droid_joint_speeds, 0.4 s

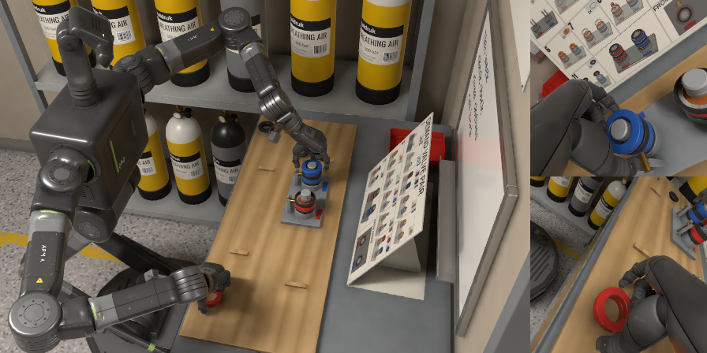R joints 68 74 -79 113 110 -58 -60, 362 -254 854, 0 0 -100, 5 100 0, 49, tips 15 3 125, 15 91 125, 6 43 74, -10 40 66, -21 39 60. L joints 106 43 -112 105 60 -59 73, 545 178 922, -1 0 -100, -100 1 1, 44, tips 15 -6 124, 15 -87 125, 7 -44 74, -10 -41 66, -21 -40 59. Torso joints 269. Base. Camera 735 -979 2049, -19 68 -70, 97 23 -5

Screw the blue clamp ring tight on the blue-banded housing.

[0.00, 0.00, 0.00, 0.00, 0.00, 0.00, 0.00, 0.48, 0.000, 0.000, 0.000, 0.000, 0.000, 0.000, 0.000, 0.000, 0.000, 0.000, 0.000, 0.000, 0.000, 0.000, 0.000, -0.10, -0.61, 0.11, -0.47, 0.32, -1.27, 1.73, 0.54, 0.000, 0.000, 0.000, 0.000, 0.000, 0.000, 0.000, 0.000, 0.000, 0.000, 0.000, 0.000, 0.000, 0.000, 0.000, -0.001, 0.000, 0.000, 0.000]
